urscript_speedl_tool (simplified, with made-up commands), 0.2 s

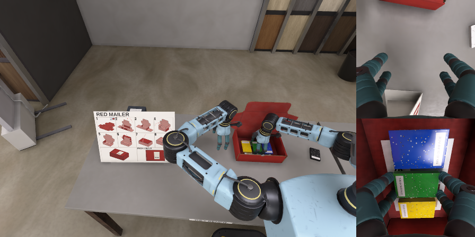R 451 956 616, 0 100 0, -7 0 -100, 68, tips 19 -41 131, 19 44 131, -19 44 131, -19 -41 131. L 210 835 583, 0 100 -1, 8 -1 -100, 92, tips 19 54 131, 19 -54 131, -19 -54 131, -19 53 131. Base. Camera 986, -1 75 66, 100 1 0

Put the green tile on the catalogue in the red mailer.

right: speedl(in_tool([0.000, 0.000, 0.000, 0.00, 0.00, 0.00]), a=5)
right: rq_move(128)
right: set_thumb([0.000, -0.133, 0.023])
right: set_index([0.000, 0.195, 0.045])
right: set_middle([0.000, 0.195, 0.045])
right: set_ring([0.000, -0.185, 0.050])
left: speedl(in_tool([0.000, 0.000, 0.000, 0.00, 0.00, 0.00]), a=5)
left: rq_move(99)
left: set_thumb([0.000, -0.059, 0.000])
left: set_index([0.000, 0.061, 0.000])
left: set_middle([0.000, 0.055, 0.000])
left: set_ring([0.000, -0.058, 0.001])
set_base([0.000, 0.000, 0.00])
